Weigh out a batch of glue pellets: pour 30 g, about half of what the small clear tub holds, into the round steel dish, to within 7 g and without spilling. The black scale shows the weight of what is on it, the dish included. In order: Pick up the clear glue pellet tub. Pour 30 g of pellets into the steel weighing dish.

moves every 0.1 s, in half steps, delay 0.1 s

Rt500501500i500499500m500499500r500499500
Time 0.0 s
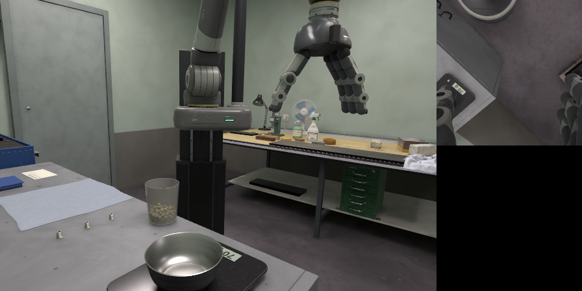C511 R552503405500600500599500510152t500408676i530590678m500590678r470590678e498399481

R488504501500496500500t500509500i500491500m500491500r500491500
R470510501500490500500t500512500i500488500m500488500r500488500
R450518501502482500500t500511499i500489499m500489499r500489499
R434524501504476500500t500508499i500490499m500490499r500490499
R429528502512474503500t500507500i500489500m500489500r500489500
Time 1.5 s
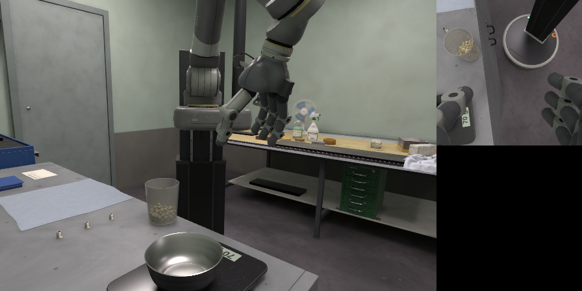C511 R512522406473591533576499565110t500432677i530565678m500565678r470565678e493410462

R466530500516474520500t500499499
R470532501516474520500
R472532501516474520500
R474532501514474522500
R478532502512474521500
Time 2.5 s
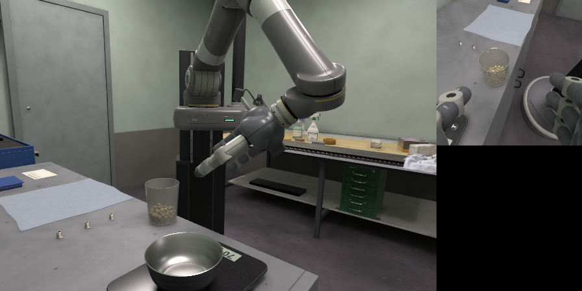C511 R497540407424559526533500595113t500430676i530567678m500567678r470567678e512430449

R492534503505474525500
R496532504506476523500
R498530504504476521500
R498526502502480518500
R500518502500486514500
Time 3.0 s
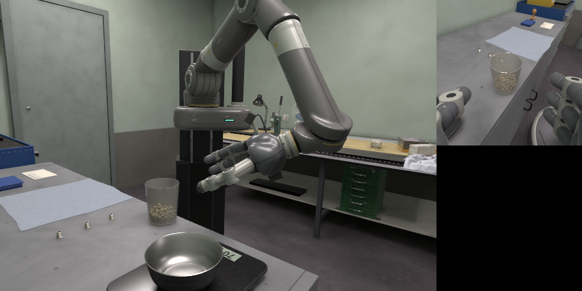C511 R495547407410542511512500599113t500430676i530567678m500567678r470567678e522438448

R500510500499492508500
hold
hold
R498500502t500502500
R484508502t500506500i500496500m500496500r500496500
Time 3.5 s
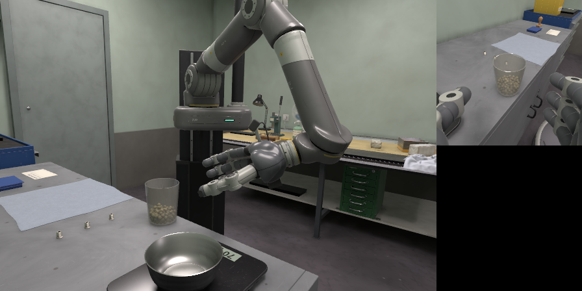C511 R495549407407537507507500600113t500430676i530567678m500567678r470567678e527442448

R468516503
R449524505i500496500m500496500r500496500
R437528505i500496500m500496500r500496500
R433530507i500496500m500496500r500496500
R433530507t500502500i500496500m500496500r500496500
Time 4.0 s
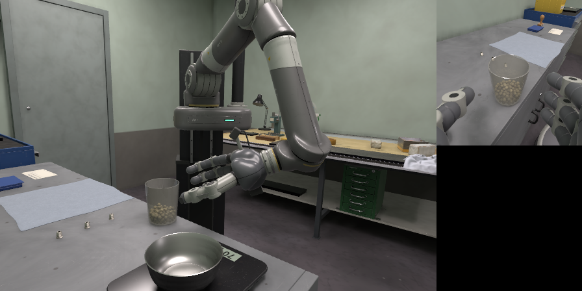C511 R480556408407537507507500600103t500436676i530561678m500561678r470562678e521443444

R439526506t500503500i500496500m500496500r500496500e466506480
R449520505t500504500i500496500m500496500r500496500
R462514502i500495500m500495500r500495500
R474510503t500504500i500495500m500495500r500495500
R488506501i500495500m500495500r500495500
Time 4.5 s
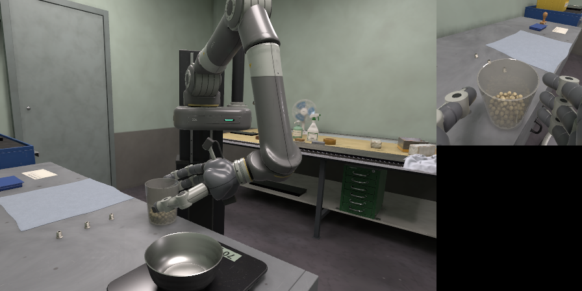C511 R468561409407537507508500600094t500439676i530556678m500556678r470556678e515445441

Rt500504500i500495500m500495500r500495500
Rt500504500i500495500m500495500r500495500
Rt500504500i500495500m500495500r500495500
Rt500504500i500495500m500495500r500495500
Rt500505500i500495500m500495500r500495500
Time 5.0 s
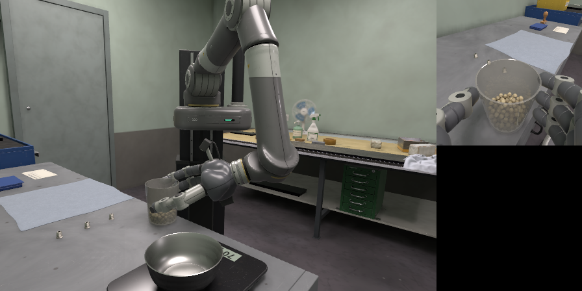C511 R467562409407537507507500600081t500444676i530548678m500548678r470548678e515445440

Rt500505500i500495500m500495500r500495500
Rt500505500i500495500m500495500r500495500
Rt500505500i500495500m500495500r500495500
Rt500501500i500500499m500495500r500495500
Rm500500499r500495500
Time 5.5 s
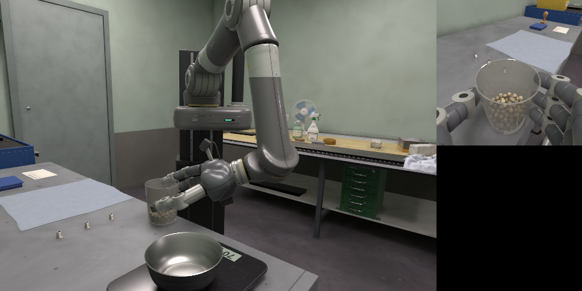C511 R467562409407537507507500600072t500448676i530544678m500543678r470542678e515445440

Ri500501500r500495500
Rm500501500r500495500
Rt500505500i500497500m500496500r500498499
Rt500511499i500494500m500494500r500495499
Rt500516498i500492499m500492499r500493498
hold
Rt500515498i500493499m500492499r500492499
R500496500
R500478498m500491499
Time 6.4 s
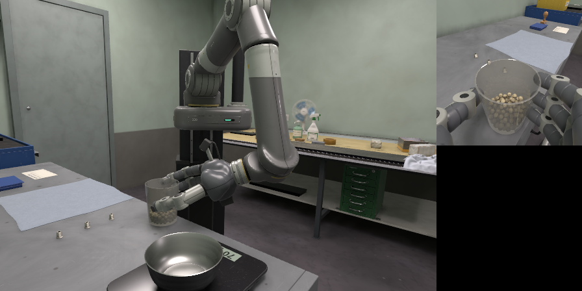C511 R467562409407537507507500600070t500450676i530543678m500543678r470539678e515445440

R503456492i500492499
R513438473500500498500
R523430454499500494500
R533436437492500485500
R538448428487500474500
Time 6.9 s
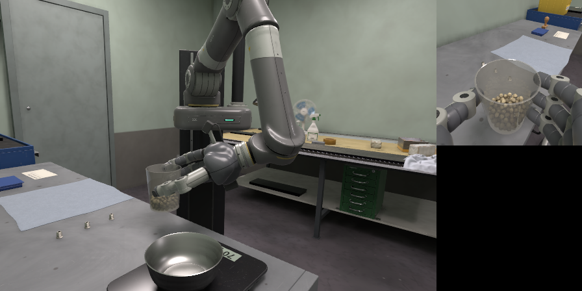C511 R470549403408540506507501600069t500450676i530543678m500542678r470539678e514436445

R538458430483500468500
R533466433481500468500
R533472437481500468500e453468511
R530476441482500466500e451470511
R526480442482498466500
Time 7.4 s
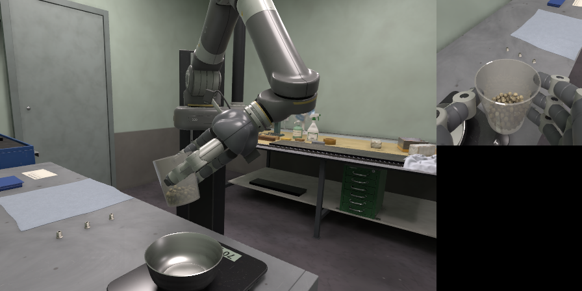C511 R482538383425566497510515598069t500450676i530543678m500542678r470539678e501424450

R526484442482498466500
R526486442482500466500
R524488442482500466500
R524490440482498464500
R525494438482498464500
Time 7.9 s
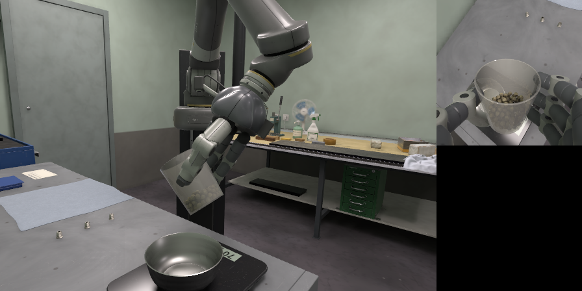C511 R489534368447583486516527595069t500450676i530543678m500542678r470539678e493420452

R528500431482500466500
R530508425482500466500
R533518421487498474500
R532524425492498483500
R528528443
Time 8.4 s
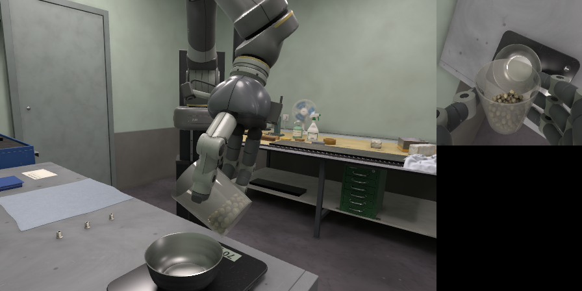C511 R498536346474592472525535590069t500450676i530543678m500542678r470539678e484427445

R518524462
R508514483
R502504496
hold
R500500500498500500500
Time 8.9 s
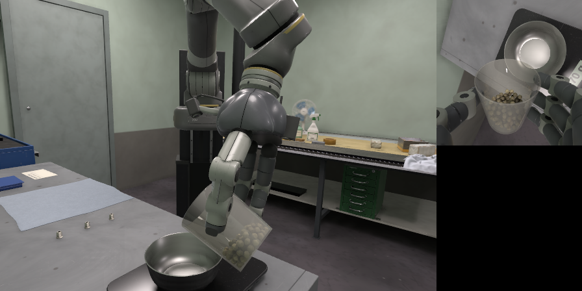C511 R502540338476593471526535590069t500450676i530543678m500542678r470539678e486432441

R500500500
hold
hold
hold
hold
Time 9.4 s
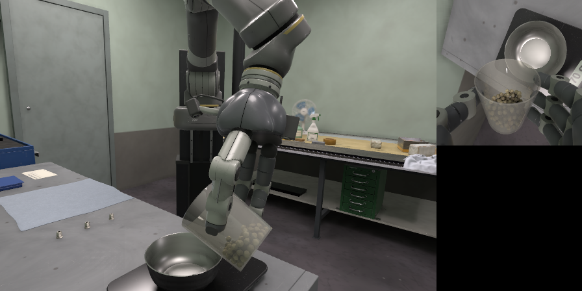C511 R502540338476592470526536590069t500450676i530543678m500542678r470539678e486432442

hold
hold
hold
hold
R498504502495500491500
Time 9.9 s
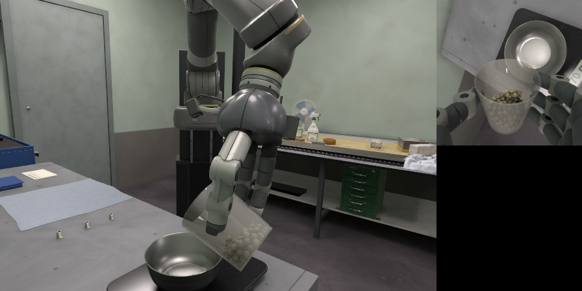C511 R502540338476592470526536590069t500450676i530543678m500542678r470539678e486432442

R493508505490500481500
R485512508487500474500
R485514510483500470500
R485516512483498468500
R484512514483498468500
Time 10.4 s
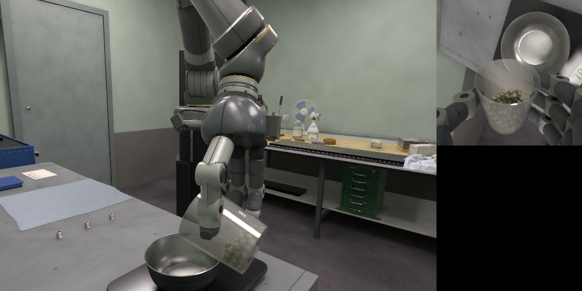C511 R500543340495591459534540585069t500450676i530543678m500542678r470539678e472426446

R484508514485500470500
R487504513487500472500
R489500509488498477500
R487498509492498481500
R479498512492500483500
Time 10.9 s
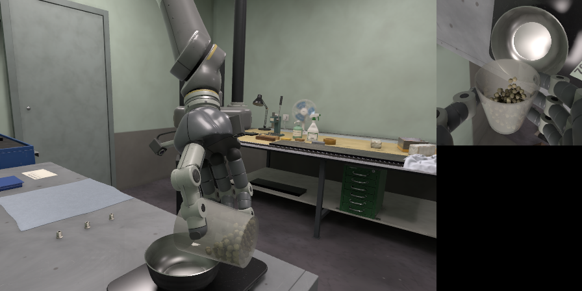C511 R497544342515585449543541581069t500450676i530543678m500542678r470539678e460424450

R477498512492500485500
R504498498
R528500487
R510500497
R476500514
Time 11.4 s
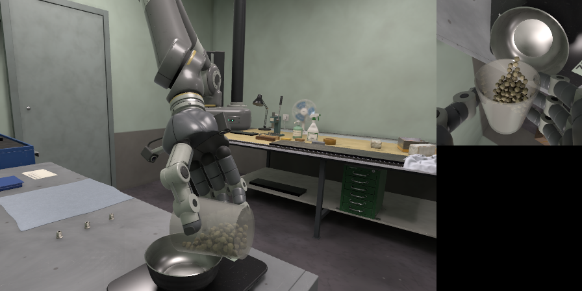C511 R498544342523580445546541579069t500450676i530543678m500542678r470539678e453425452

R487496505
R523498488
R513502495
R479500512
R485496504
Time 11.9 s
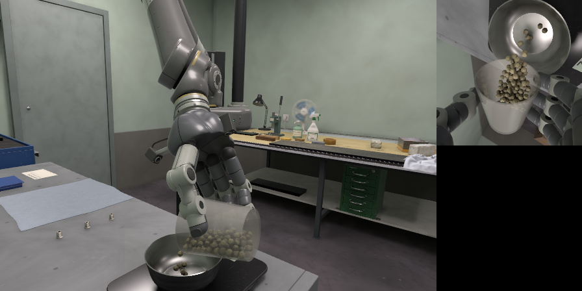C511 R496544343523580445546541579069t500450676i530543678m500542678r470539678e452425453

R521498488
R513502495
R480500514
R485496506
R524500486
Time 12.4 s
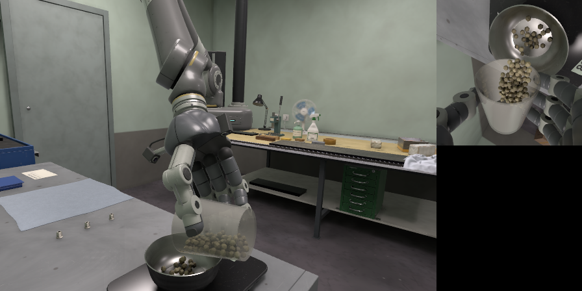C511 R494544344523580445547541579069t500450676i530543678m500542678r470539678e452425453

R528504487505500507500
R502504500507500513500
R485498506503500508500
hold
hold
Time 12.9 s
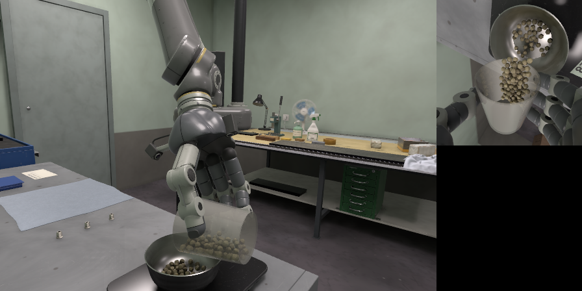C511 R496544343519583447544541580069t500450676i530543678m500542678r470539678e456425451

hold
hold
hold
hold
hold
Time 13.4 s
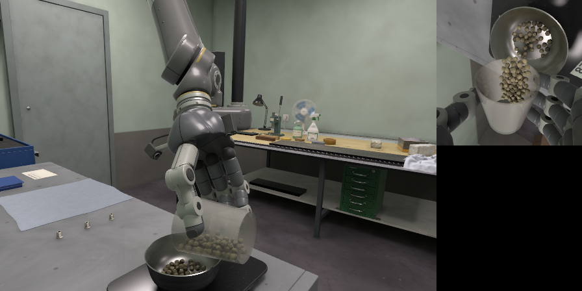C511 R496544343519583448544541580069t500450676i530543678m500542678r470539678e456425451

R485496508497500494500
R476496514493500489500
R498498500495500491500
R528500485
R511502495
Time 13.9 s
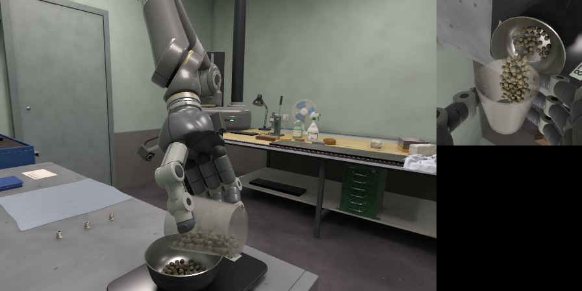C511 R494544344523580445546541579069t500450676i530543678m500542678r470539678e452425453

R476500514
R487496507
R523498488
R513502495
R479502512
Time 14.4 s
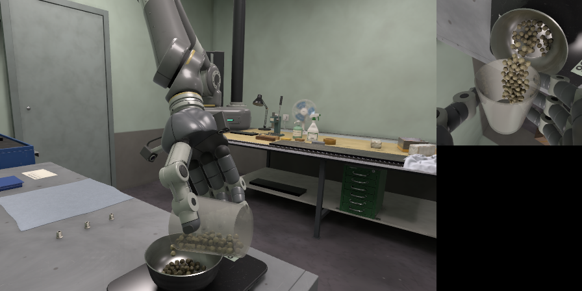C511 R496544343523580445547541579069t500450676i530543678m500542678r470539678e453426452

R485496504
R523498488500500500500
R527504489505500507500
R502504500507500513500
R485498506
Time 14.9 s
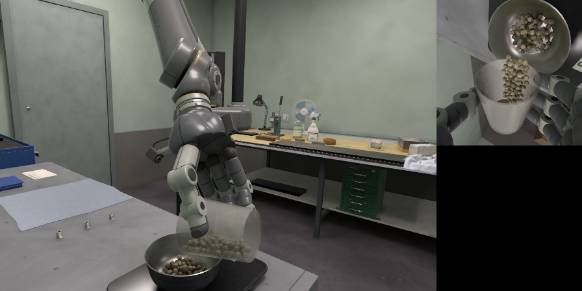C511 R498545342520582447545540580069t500450676i530543678m500542678r470539678e456425451

hold
hold
R502500498502500502500
hold
R500498500500500500500
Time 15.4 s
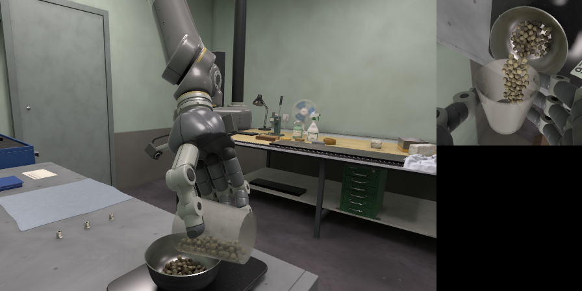C511 R496544343518584448544541580069t500450676i530543678m500542678r470539678e457425451

hold
hold
hold
hold
hold
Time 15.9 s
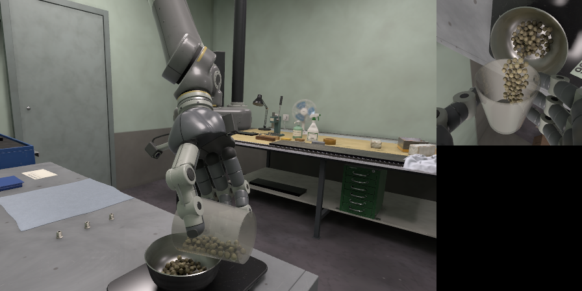C511 R496544343518583448544541580069t500450676i530543678m500542678r470539678e457425451

hold
hold
R502502498503500506500
R506502497506500515500
R513498495512500521500
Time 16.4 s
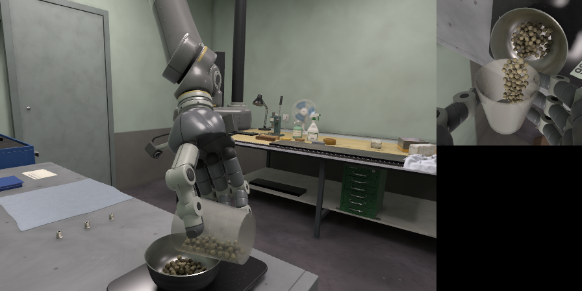C511 R496545343516584449543540581069t500450676i530543678m500542678r470539678e458425451

R515492494515500528500
R513488493517500532500
R513484493516500534500
R513480493516502534500
R510478499516502534500
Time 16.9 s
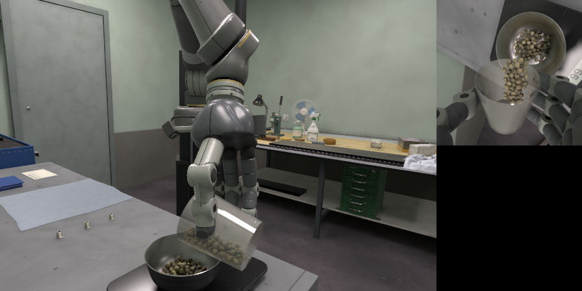C511 R499542341491592462531539587069t500450676i530543678m500542678r470539678e477427445

R495472524513502526500
R478466552508500517500
R466468575508500519500
R465478583513502526500
R472492575517502530500
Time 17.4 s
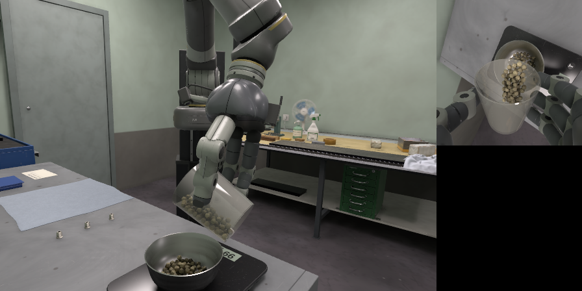C511 R494534354471591472523535591069t500450676i530543678m500542678r470539678e484419452

R475500568518500534500
R473504562520500534500
R476508558520502534500
R476514558518502536500
R476516556518502536500
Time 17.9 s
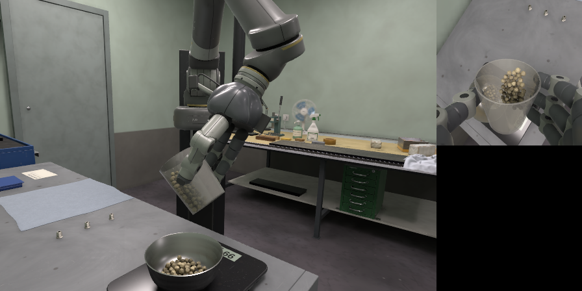C511 R487534372444582487514525596069t500450676i530543678m500542678r470539678e495419453

R474516556518502534500
R474520558518500534500
R472524559518500536500
R472526559518502536500
R469530561518502534500e537544478
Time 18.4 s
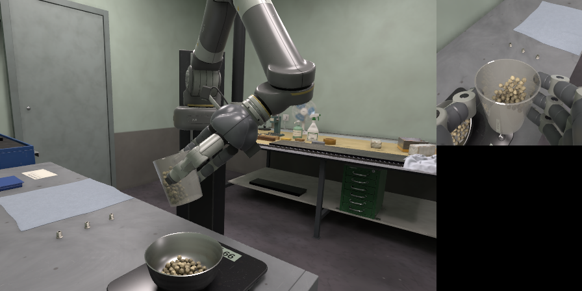C511 R479538386423563498508514599069t500450676i530543678m500542678r470539678e504424451

R467534561517500532500
R465540561515500528500
R470544559512502521500
R475546548507502513500
R482548536
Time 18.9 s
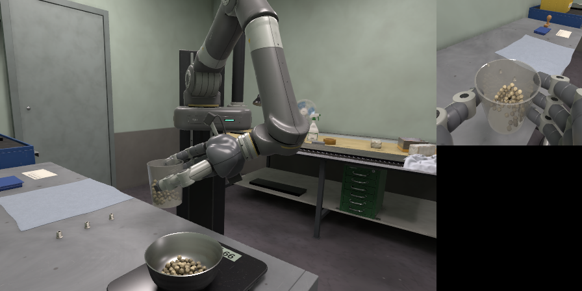C511 R470549405408539506507501600069t500450676i530543678m500542678r470539678e514438445

R489544523
R495540513
R497534508
R498524504
R500512502
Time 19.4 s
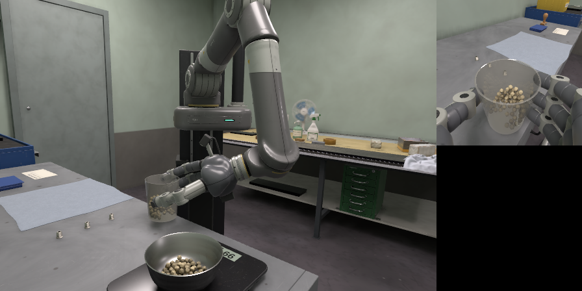C511 R467560409408538507507500600069t500450676i530543678m500542678r470539678e515443442

hold
hold
hold
hold
hold
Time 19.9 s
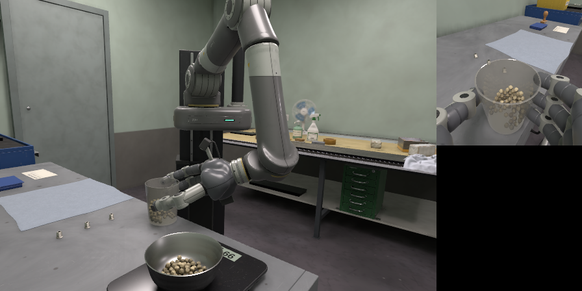C511 R467561409408538507507500600069t500450676i530543678m500542678r470539678e515445441

hold
hold
R500502500t500511499i500495499m500494499r500494499
Rt500503500i500498500m500498500r500498500
Rt500499500i500501500m500501500r500501500
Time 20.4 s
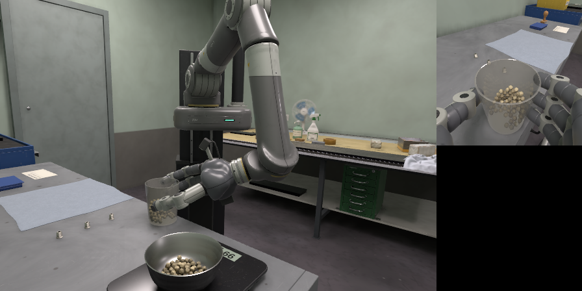C511 R467561409408538507507500600070t500450676i530543678m500542678r470539678e515445441

R502500500t500498500i500502500m500502500r500502500
R504498498t500497500i500504500m500504500r500504500
R508496499t500496500i500506500m500506500r500506500
R516492500t500487500i500514500m500515500r500518500
R528486499t500481500i500520500m500521500r500525500
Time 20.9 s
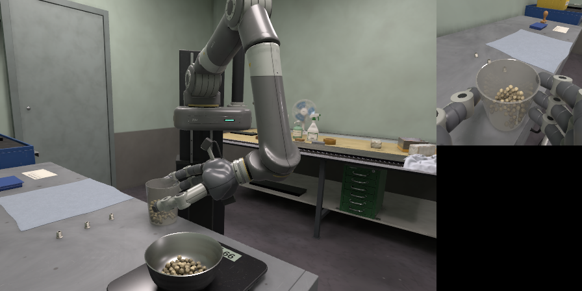C511 R469561409408538507507500600079t500446676i530548678m500547678r470544678e515445441

R541476496t500475500i500523500m500523500r500526499
R551470495t500488500i500518500m500518500r500520499
R561462496t500492499e522486518
R567454495t500497500e524484521
R565446495e524480525
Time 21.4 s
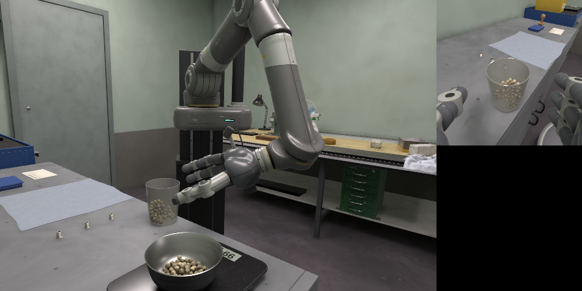C511 R483553408408538507507500600126t500425676i530574679m500574679r470575678e520441445

R559444496t500498500e521478526
R545450497e518480522
R532458497e514484518
R522466498e508486515
R516476500e507492511
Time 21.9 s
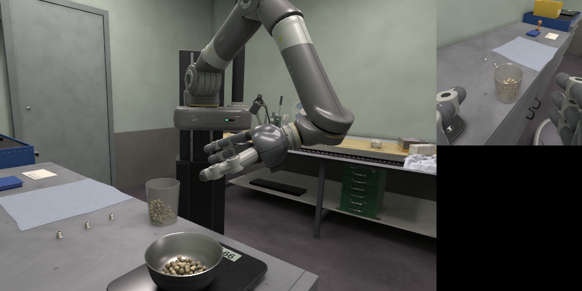C511 R496539407408538507507500600129t500423676i530575679m500575679r470575678e525435452

R506486501e504498504
R500496500500500502500
hold
hold
hold
